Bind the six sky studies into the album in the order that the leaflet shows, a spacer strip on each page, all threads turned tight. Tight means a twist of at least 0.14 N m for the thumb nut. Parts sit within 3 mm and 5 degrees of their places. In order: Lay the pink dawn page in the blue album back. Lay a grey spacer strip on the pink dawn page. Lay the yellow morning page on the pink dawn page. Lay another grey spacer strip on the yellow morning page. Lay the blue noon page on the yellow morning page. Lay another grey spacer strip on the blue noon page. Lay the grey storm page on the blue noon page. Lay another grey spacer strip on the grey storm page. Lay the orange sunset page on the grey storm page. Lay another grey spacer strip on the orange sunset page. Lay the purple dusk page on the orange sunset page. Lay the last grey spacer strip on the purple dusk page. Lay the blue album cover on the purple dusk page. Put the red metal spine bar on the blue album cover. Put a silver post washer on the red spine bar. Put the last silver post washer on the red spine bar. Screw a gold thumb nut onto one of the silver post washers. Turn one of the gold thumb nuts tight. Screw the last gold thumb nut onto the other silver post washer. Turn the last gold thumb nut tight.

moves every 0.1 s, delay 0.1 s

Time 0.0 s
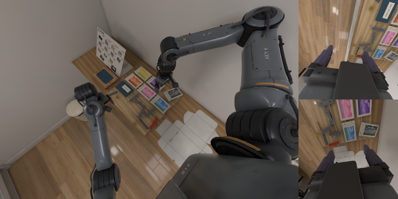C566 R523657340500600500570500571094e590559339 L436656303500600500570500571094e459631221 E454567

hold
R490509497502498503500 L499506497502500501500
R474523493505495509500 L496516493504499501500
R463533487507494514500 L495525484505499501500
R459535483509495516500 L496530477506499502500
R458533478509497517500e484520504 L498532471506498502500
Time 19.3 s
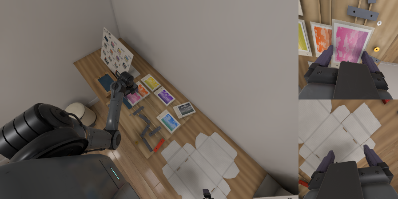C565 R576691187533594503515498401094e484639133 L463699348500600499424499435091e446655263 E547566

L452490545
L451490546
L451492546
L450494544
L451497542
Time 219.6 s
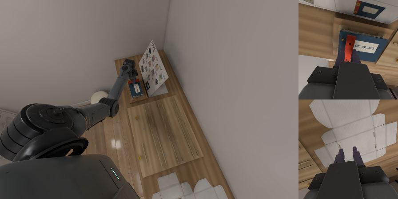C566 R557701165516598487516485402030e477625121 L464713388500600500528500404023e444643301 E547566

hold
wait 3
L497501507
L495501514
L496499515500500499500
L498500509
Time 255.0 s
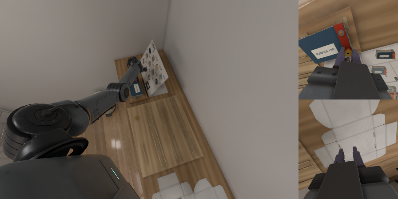C566 R557701165516598487516485402030e477625121 L469716395500600500522500598024e459628316 E547566

L499500501500556500500
L499500501500557500500
L499500501500557500500
L499500501500557500500
L499500501500557500500
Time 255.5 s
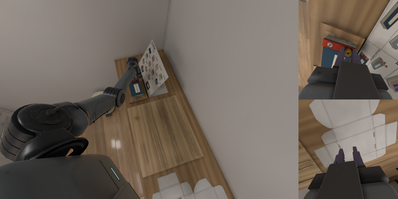C566 R557701165516598487516485402030e477625121 L469716396500600500594500534024e452634312 E547566

L499500501501558500500
L500500501501558500500
L500500501500557500500
L499500501500557500500
L499500500501557500500
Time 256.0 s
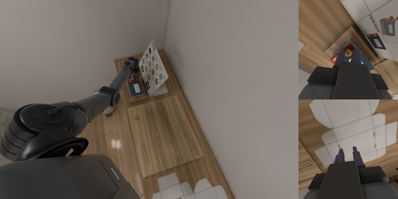C566 R557701165516598487516485402030e477625121 L470716396500600499574499433024e445634313 E547566

L499500500501557500500
L499500500500558501500
L499500500500558501500
L499500500500557500500
L499500500500557500500
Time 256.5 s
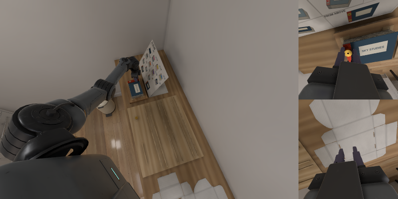C566 R557701165516598487516485402030e477625121 L470716395500600500475500403024e440628320 E547566

L499500500500557500500
L499500500500557500500
L499500500500557500500
L499500500500557500500
L499500500501557500500
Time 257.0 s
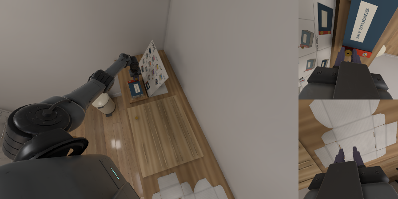C566 R557701165516598487516485402030e477625121 L469716395500600500403500476024e441620327 E547566

L498500501500557500500e503493505
L498501501500553500510
L499501501500532500507
L499500500500511500500
hold
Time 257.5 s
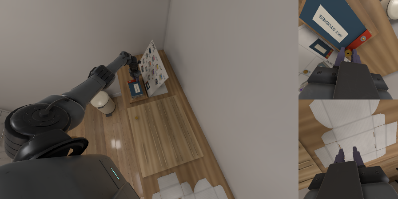C566 R557700165516598487516485402030e477625121 L469716395500600500423500563024e442615330 E547566

hold
hold
hold
hold
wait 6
L501500500500476500500
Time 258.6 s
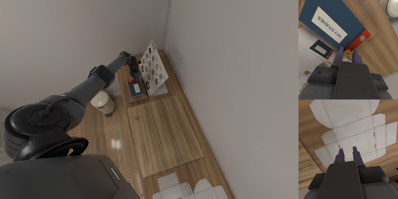C566 R557701165516598487516485402030e477625121 L469716395500600500424500564031e442616330 E547566

L501500501500451500500
L501501500500442501500
L500501500500442501500
L500500500500443500500
L499500500500443500500e495514489
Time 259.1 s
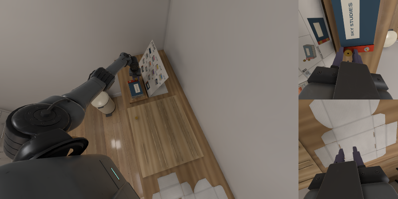C566 R557701165516598487516485402030e477625121 L470716395500600500401500489031e441619328 E547566

L500500500500442500500
L500501499500442500500
L500500500500442500500
L500500500500443500500
L501500500500443501500
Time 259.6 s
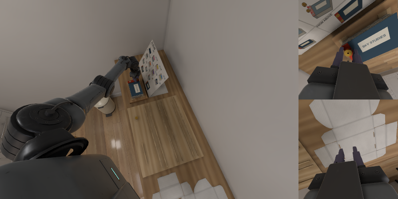C566 R557701165516598487516485402030e477625121 L469716395500600500465500406031e440626322 E547566

L500500500500442501500
L500500500501442500500
L500501500500443500500
L501501500500444500500
L501500501500443501500
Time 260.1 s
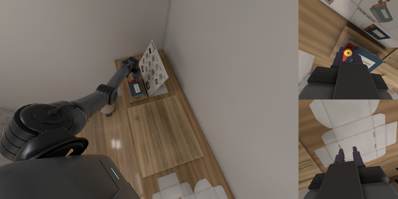C566 R557701165516598487516485402030e477625121 L469717395500600499568499427031e444633315 E547566

L499500499500443501500
L500500500500443500500
L500500500500443500500
L501499501500443501500
L501500501500442501500
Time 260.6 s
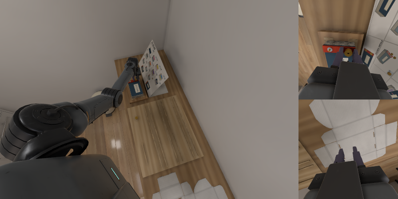C566 R557701165516598487516485402030e477625121 L469717395501600499596499528031e450635311 E547566

L500500500500442501500
L499500500500443501500
L500500500500443501500
L500499500500443500500
L500499500500443500500
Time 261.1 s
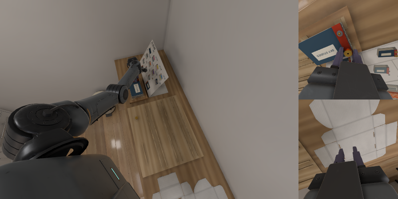C566 R557701165516598487516485402030e477625121 L469717395501600500529500596031e459629315 E547566

L499500500500443501500
L500500500500443501500
L500500500500443500500
L500500500500443500500
L500499500500443501500
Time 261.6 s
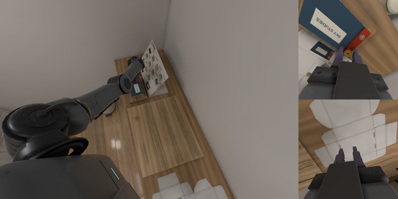C566 R557701165516598487516485402030e477625121 L469717395500600500427500569031e463619322 E547566

L500499500500447500481
L500500500500467500500
L500500500
L500500500500499500500
hold
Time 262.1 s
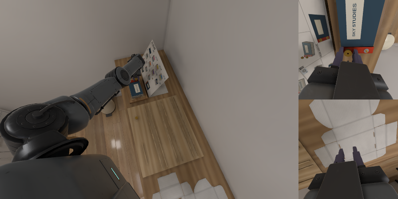C566 R557701165516598487516485402030e477625121 L469717395500600500400500492031e461614327 E547566

L500500500
hold
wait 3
L500500500500524500500
L500500500500549500500
L500500500500557500500e503513489
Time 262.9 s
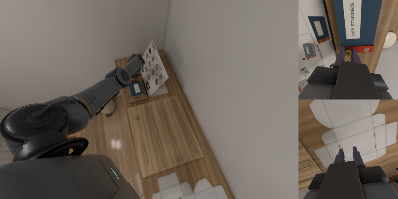C566 R557701165516598487516485402030e477625121 L469716395500600500400500506024e462615326 E547566

L500500500500558500500
L500500500500558500500
L500500500500558500500
L499500500500557500500e494518487
L499500500500557500500
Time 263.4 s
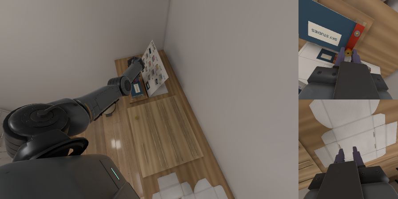C566 R557701165516598487516485402030e477625121 L469716395500600500461500592024e462623320 E547566

L499500500500558500500
L500500500500558500500
L500500500500557500500
L499500500500557500500
L499500500500558500500
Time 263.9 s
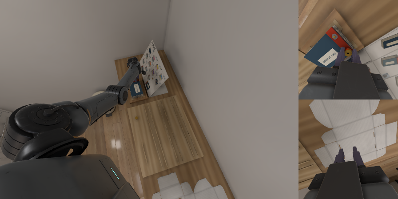C566 R557701165516598487516485402030e477625121 L470716395501600500564500577024e456631313 E547566

L499500500500557500500
L499500501500557500500
L499500501500558500500
L499500501501557500500
L499500501500557500500
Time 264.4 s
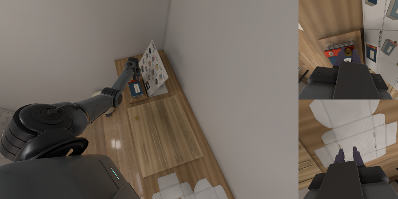C566 R557701165516598487516485402030e477625121 L470717395500600499597500477024e449635312 E547566

L499500501500557500500
L499500501500558500500
L499500501500557500500
L499500501500557500500
L499500501500557500500
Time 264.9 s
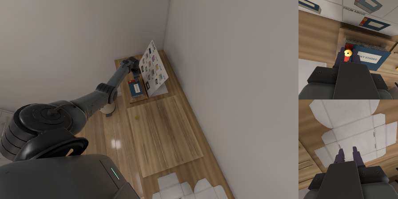C566 R557701166516598487516485402030e477625121 L470717395499600499523500403024e442631317 E547566

L499500501500557500500
L499500501500558499500
L499500500500558499500
L499500500500557500500
L499500500500557500500
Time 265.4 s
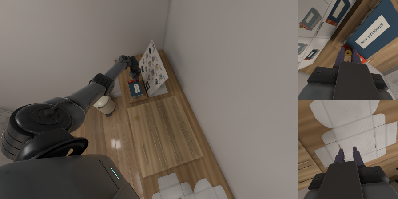C566 R557701166516598488516485402030e477625121 L470717395500600500431500428024e440623325 E547566

L499500501500557500500
L499500501500557500500
L499500501500557500500
L499500500500553500510e504494504
L499500500500533500507
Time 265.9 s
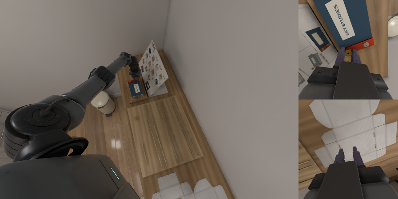C566 R557701165516598487516485402030e477625121 L470717395500600500408500539024e443616330 E547566

L499500500500512500500
hold
L501500501
hold
hold
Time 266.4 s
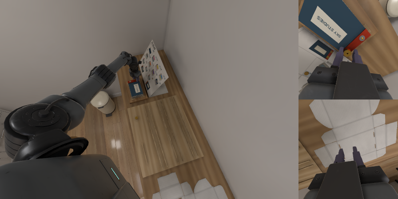C566 R557701165516598487516485402030e477625121 L469717395500600500424500565031e443615330 E547566

hold
hold
hold
L500500500500475500500
L500500500500451500500
L500500500500443500500
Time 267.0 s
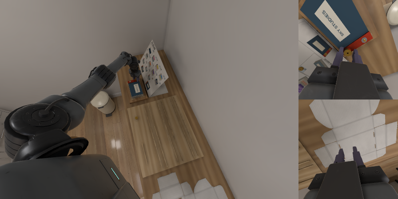C566 R557701165516598487516485402030e477625121 L469717396500600500410500543031e443615330 E547566

L500500500500442500500e493513491
L500500500500442500500
L499501499500442500500
L501500500500442500500
L500500500500443500500
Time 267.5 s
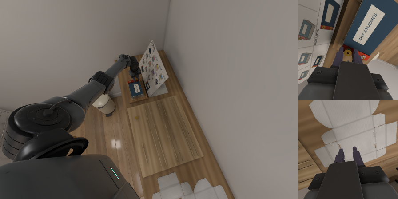C566 R557701165516598487516485402030e477625121 L469717395500600500421500438031e440622326 E547566

L500500500500443501500
L500500500500442501500
L501500500500443500500e505517483
L500501500500443500500
L500501499500443500500
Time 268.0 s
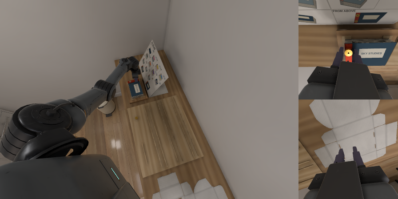C566 R557701165516598487516485402030e477625121 L469717395500600499519499402031e441629319 E547566

L500500500501443501500
L500500500500442501500
L500500500500443500500
L500500501501443500500
L500500500500443501500
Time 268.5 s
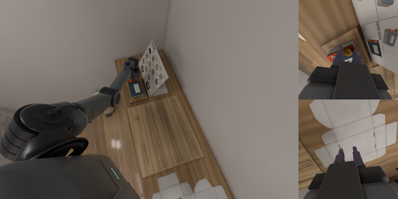C566 R557701165516598487516485402030e477625121 L469717395501600499593499463031e447635312 E547566

L501500500500443501500
L501499501500443500500
L500500500500443500500
L500500500500443501500
L500500500500443501500
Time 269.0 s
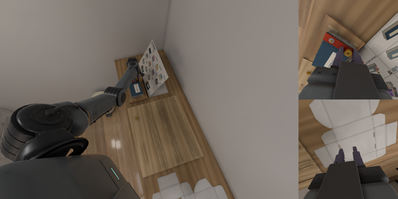C566 R557701165516598487516485402030e477625121 L469717395501600500575499566031e454633312 E547566

L500500500500443501500
L499500500500443500500
L500499501500443500500
L500500500500443501500
L500499500500443501500
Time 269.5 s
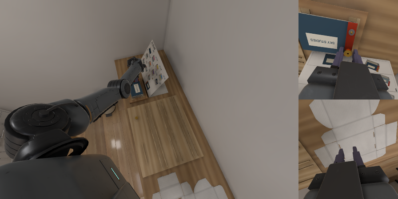C566 R557701165516598487516485402030e477625121 L469717395501600500474500597031e461624318 E547566

L500500500500443500500
L500500500500442500500e498486512
L500499500500443500500
L500500500500447500481
L500500500500467500500
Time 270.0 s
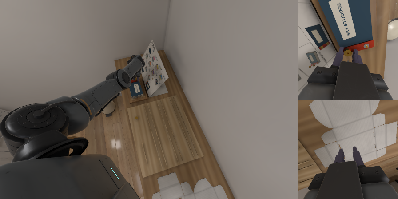C566 R557701165516598487516485402030e477625121 L469717395500600501401500511031e462616325 E547566

L500499500500488500500
L500500500
hold
hold
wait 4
L499500500500525500500
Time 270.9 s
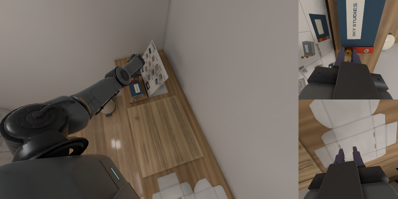C566 R557701165516598487516485402030e477625121 L470717395500600500400500491024e461614327 E547566

L499500500500549500500e503511491
L499501500500557500500
L500501500500558500500
L500500500500559500500
L500500500500559500500
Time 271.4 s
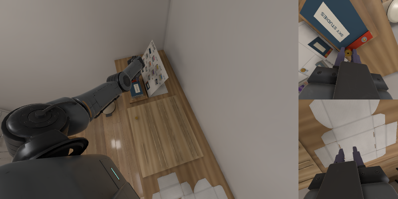C566 R557701165516598487516485402030e477625121 L469717395500600500424500565024e462619323 E547566

L500500500500558500500e495520485
L500500500500558500500
L500500500500558500500
L500500500500559500500
L500500500500559500500
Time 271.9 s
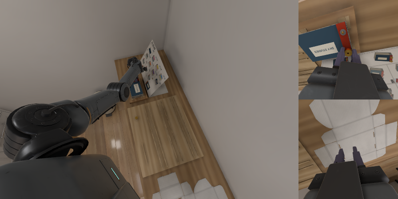C566 R557701165516598487516485402030e477625121 L469717395500600500524500597024e459628315 E547566

L500500500500558500500
L500500500500558500500
L500500500500558500500
L500500500500558500500
L500500500500558500500
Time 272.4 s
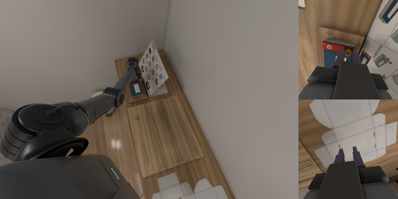C566 R557701165516598487516485402030e477625121 L470717395500600500598500521024e451634312 E547566

L499500500500558500500
L499500500500558500500
L500501500500558500500
L500501500500558500500
L500500500500558500500
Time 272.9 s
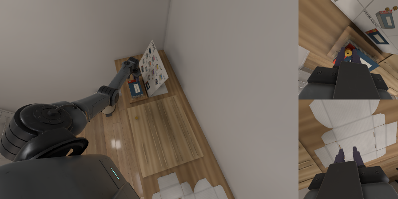C566 R557701165516598487516485402030e477625121 L469717395500600500563500422024e444633314 E547566

L500500500500558500500
L500501500500558500500
L500501500500558500500
L500500500500558500500
L500500500500558500500
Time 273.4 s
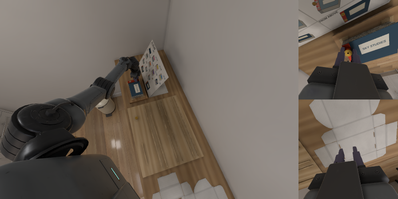C566 R557701166516598488516485402030e477625121 L470717395500600500459500409024e440626322 E547566

L500501500500558500500
L500500500500557500500
L499500500500557500500e504490507
L499500500500558500500
L500500500500558500500
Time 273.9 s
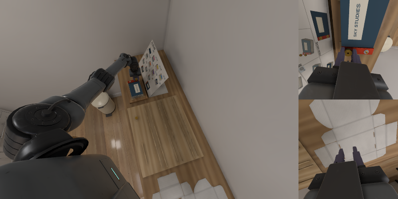C566 R557701165516598487516485402030e477625121 L469717395500600500400500496024e441619328 E547566

L500501500500553500510
L499500500500533500507
L499500500500512500500
hold
hold
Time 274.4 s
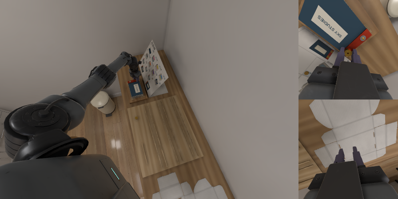C566 R557701165516598487516485402030e477625121 L469717395500600500424500565031e443615330 E547566

hold
L501500500
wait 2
L500500500500475500500
L500500500500450500500e494510495
L500501500500442500500
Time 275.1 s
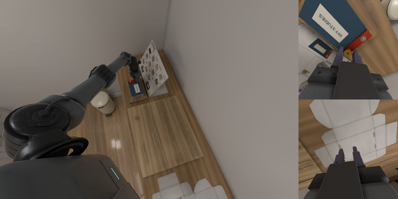C566 R557701166516598487516485402030e477625121 L469717395500600500415500552031e443615330 E547566

L500500500500441500500
L500500500500441500500
L500500500500441500500e497513490
L500500500500441500500
L500501499500442500500
